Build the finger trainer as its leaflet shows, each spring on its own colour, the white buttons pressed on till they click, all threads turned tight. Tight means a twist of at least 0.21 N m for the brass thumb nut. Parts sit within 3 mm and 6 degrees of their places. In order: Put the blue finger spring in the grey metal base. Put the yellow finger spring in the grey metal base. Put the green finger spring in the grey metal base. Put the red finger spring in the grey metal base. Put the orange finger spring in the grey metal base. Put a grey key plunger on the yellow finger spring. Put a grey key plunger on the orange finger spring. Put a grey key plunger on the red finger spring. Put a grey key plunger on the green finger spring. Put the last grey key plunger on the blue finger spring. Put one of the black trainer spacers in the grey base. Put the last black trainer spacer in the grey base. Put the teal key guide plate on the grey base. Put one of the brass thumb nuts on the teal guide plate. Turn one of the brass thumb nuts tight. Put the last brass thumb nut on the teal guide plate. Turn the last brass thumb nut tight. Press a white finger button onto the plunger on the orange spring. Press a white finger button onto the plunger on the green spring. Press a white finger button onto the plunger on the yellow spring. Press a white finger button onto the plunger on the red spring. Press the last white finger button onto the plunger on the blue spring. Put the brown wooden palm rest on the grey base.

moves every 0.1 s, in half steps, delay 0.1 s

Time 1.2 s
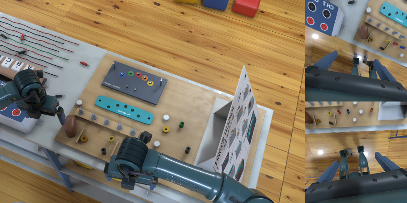C560 R501727309500600500598500481110e570683282 L429746367500600499598500481110e369704324

hold
L481500484
L451500458
L430498443
L428498441
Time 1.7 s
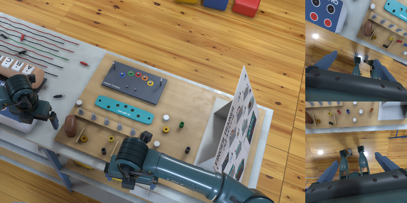C560 R501727309500600500598500481110e570683282 L422746361500600499598500481110e363705320

L429500439
L429500439
L429500439
L428500441
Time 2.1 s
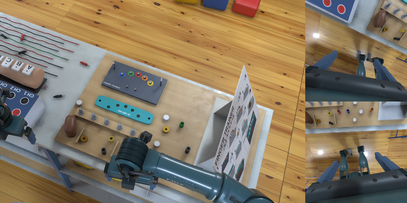C560 R501727309500600500598500481110e570683282 L406746348500600500598500481110e347707307

L448500457
L477500481
hold
L502500500
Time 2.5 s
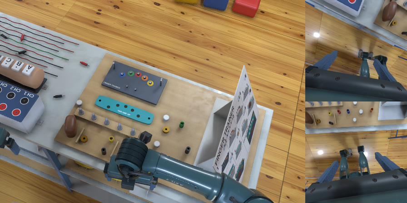C560 R501727309500600500598500481110e570683282 L397746340500600499598500481110e339708296

hold
B500500498
B501501491
B503503481
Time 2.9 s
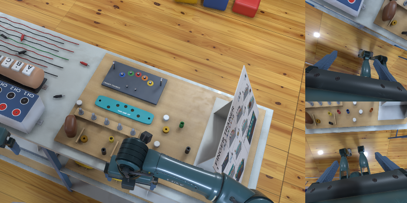C560 R501727308500600500598500481110e571683282 L397746341500600499598500480110e339708296

B504504472
B506505463
B507506456
B508507448
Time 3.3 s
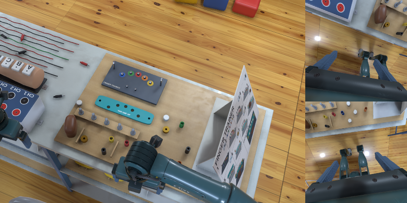C560 R507727306500600501596500471110e573683274 L407746349500600499596500471110e343708308

B508508441
B509509436
B511509430
B512510426
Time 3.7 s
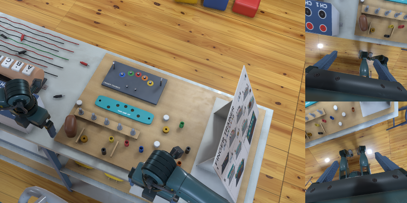C560 R517727301500600501589500454110e576683258 L427746361500600499589500454110e356708331

B512510424
B512510421
B512510420
B512511421
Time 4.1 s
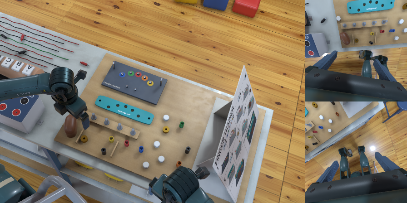C560 R529727291500600500575500434110e576683236 L455746371500600499575500434110e379708359

B512511421
B511510423
B511509426
B510509432
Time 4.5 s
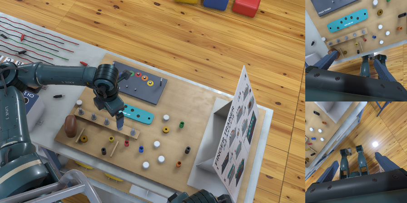C560 R538727279500600500557500418110e570683214 L485746374499600499557500418110e409708381

B509509438
B509508443
B508507450
B506505457
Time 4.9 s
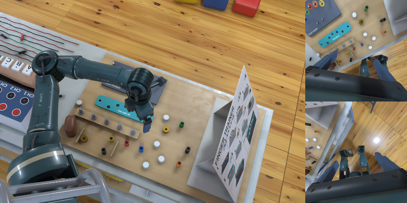C560 R542727268500600500541500409110e561683197 L509746372499600499541500409110e436708393

B505504466
B504504474
B502503483
B501501493
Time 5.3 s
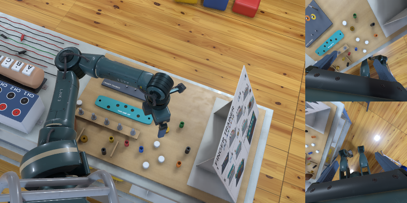C560 R544727262500600500532500405110e555683189 L521746368499600499532500405110e452708397

hold
hold
hold
hold
L493518496500492500460
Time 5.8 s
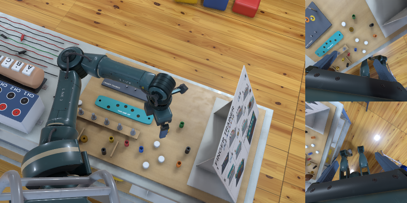C560 R544727262500600500531500405110e555683188 L521746368499600499531500405110e454708397

L482538490500482500460
L471564484500470500460
L463588480500458500460
L463600480500454498460
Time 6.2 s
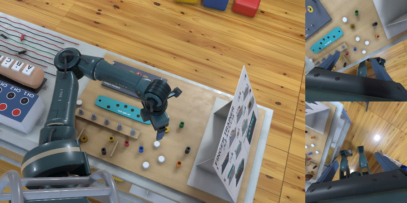C560 R544727262500600500531500405110e555683188 L518754366499600500544500410090e450711397

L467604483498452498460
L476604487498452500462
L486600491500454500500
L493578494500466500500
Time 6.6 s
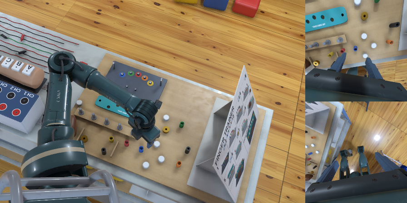C560 R544727262500600500531500405110e555683188 L511777363499600500573500432054e444715397

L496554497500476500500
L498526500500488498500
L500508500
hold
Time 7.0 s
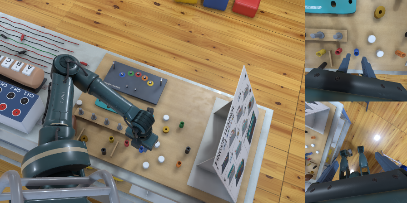C560 R544727262500600500531500405110e555683188 L510790362500600500585500447034e445718397

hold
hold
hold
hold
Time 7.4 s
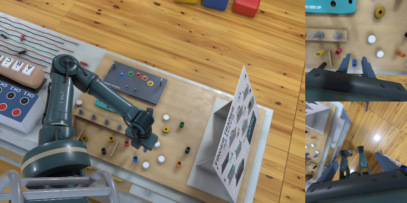C560 R544727262500600500531500405110e555683188 L510790362500600500585500447034e445718397

L496500491498470500500
L490500480498438500500
L485500474500422502500e506496501
L485500473500416502500
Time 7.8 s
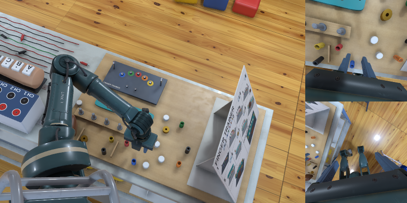C560 R544727262500600500531500405110e555683188 L509790360500600500595500468034e445718397

L488498471500412500500
L484500470498412500500
L485500474498418500500
L488500479500430500500
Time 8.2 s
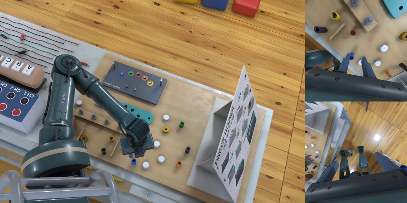C560 R544727262500600500531500405110e555683188 L505790354500600500595500532034e446718397

L495498487500458500500
hold
hold
L500502500
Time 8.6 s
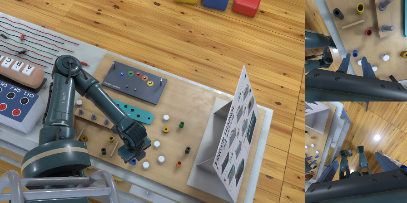C560 R544727262500600500531500405110e555683188 L504790351500600500579500562034e447719397

L498504500
L498516498
L497532493
L499538496
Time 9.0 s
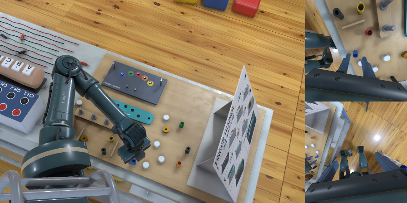C560 R544727262500600500531500405110e555683188 L504792351500600500579500561034e447720397

L500534498
L500522500
L500510500
L500504500
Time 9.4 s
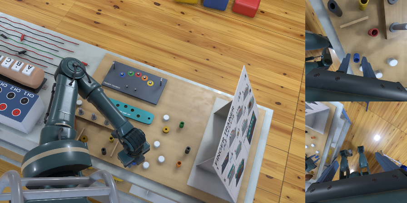C560 R544727262500600500531500405110e555683188 L504799350500600500579500561034e449722397

hold
hold
L500500500498500500466
hold
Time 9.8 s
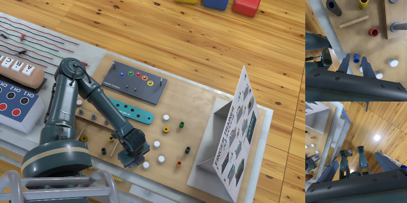C560 R544727262500600500531500405110e555683188 L504799350500600500579500561034e449722397

hold
hold
hold
hold
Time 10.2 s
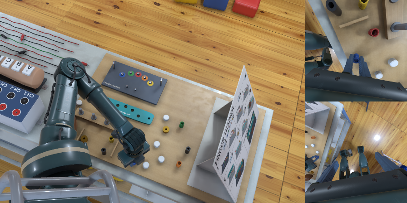C560 R544727262500600500531500405110e555683188 L504799350500600499579500561017e449722397

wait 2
L500482502502498500500
L499462506
L498438520500496500500
L494424542500492500500
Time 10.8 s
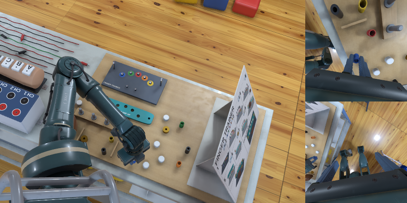C560 R544727262500600500531500405110e555683188 L503794351500600500578500562017e447721397

L488438567500490502500
L486466589502490502500
L485488603502490500500
L485502605502490500500
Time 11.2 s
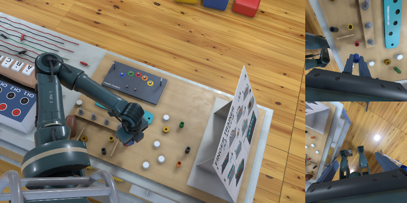C560 R544727262500600500531500405110e555683188 L501782367500600500573500568017e434715396

L485508605502490500500
L485508605500490500500
L483508605500492500500
L483508607502492500500
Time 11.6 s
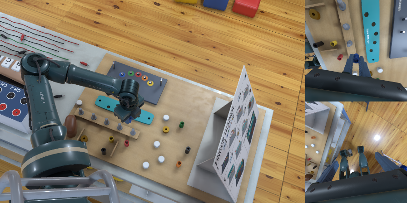C560 R544727262500600500531500405110e555683188 L497784390500600499568501573017e424712393

L483506605502490500500e496504499
L485506605502490500500e502506502
L485506605502490500500e511504506
L483508605502490500500e521504508
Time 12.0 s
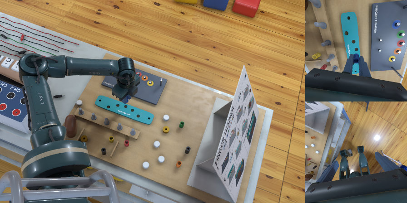C560 R544727262500600500531500405110e554683188 L494785413500600499563501578017e423712392

L483508605502490500500
L483508603502492500500
L485508603502492500500
L486506597502492502500
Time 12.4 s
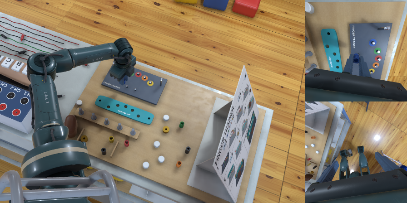C560 R544727262500600500531500405110e555683188 L490787436500600499557500582017e428713394

L488506577502492502500
L492504547
L497502524
hold
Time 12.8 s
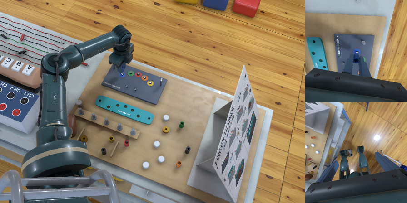C560 R544727262500600500531500405110e555683188 L488788451500600500553501585017e438716396

hold
hold
L500510498
L500522498
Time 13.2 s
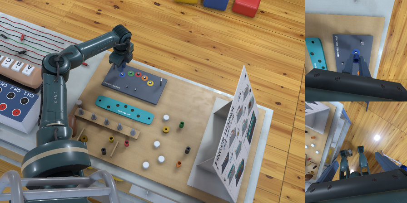C560 R544727262500600500531500405110e555683188 L488788451500600500553500585017e438716396

L500524498
L500520498e505498503
L500518500e508496502
L500518500
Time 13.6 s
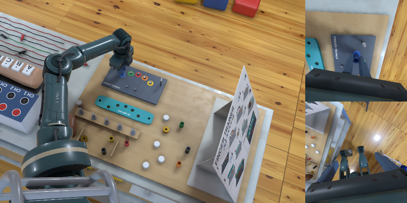C560 R544727262500600500531500405110e555683188 L488793451500600500553500585017e440717397

L500518500
L498516500
L498510500
hold
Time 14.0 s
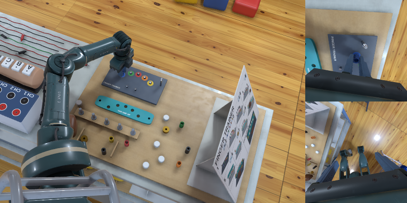C560 R544727262500600500531500405110e555683188 L488796451500600500553500585017e441717397

hold
L498504500500500500512
hold
hold
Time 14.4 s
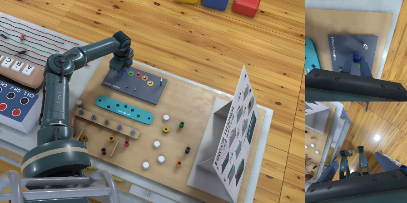C560 R544727262500600500531500405110e555683188 L488796451500600500553500585027e441717397

hold
L500496500
L500480500
L500460498500500500505
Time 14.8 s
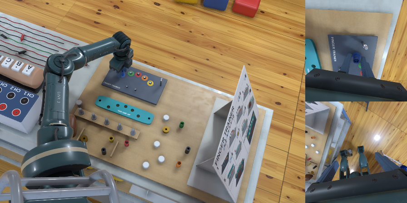C560 R544727262500600500531500405110e555683188 L488796451500600500553500585029e441717397

L500438480
L498428459
L494450427
L492482400
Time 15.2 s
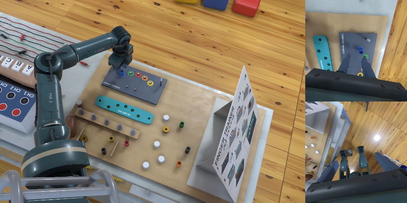C560 R544727262500600500531500405110e555683188 L487783444500600501553499585034e433714395

L492498390
L492502388
L492504386e447496479
L490504386496498499500
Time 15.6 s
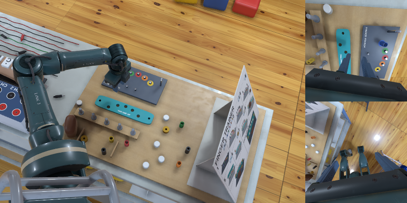C560 R544727262500600500531500405110e555683188 L485782421500600501553499585034e419711391

L490502386
L490502388498500500500
L492502386
L492506388
